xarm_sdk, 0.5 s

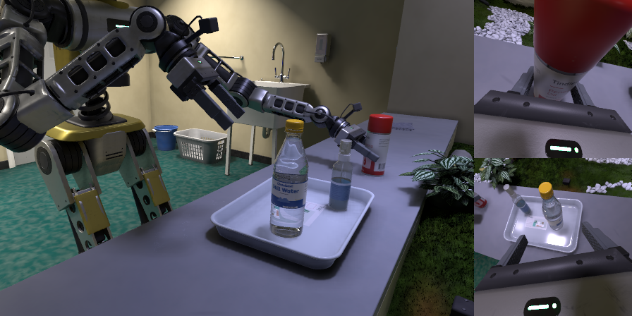R 537 -113 220, 65 30 -69, 42 -91 0, 108. L 686 427 59, 90 -3 -43, -4 -100 0, 65. Camera 890 -602 321, -54 79 -28, 82 58 3
right.set_servo_cartesian([537.4, -113.0, 220.5, 180.0, -46.1, 24.8])
right.set_gripper_position(832)
left.set_servo_cartesian([685.8, 427.1, 59.4, -179.9, -64.5, -2.2])
left.set_gripper_position(506)

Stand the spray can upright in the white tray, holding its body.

right.set_servo_cartesian([537.5, -112.7, 220.2, 180.0, -46.1, 24.8])
left.set_servo_cartesian([685.6, 427.0, 100.8, -179.9, -64.5, -2.2])
left.set_gripper_position(428)
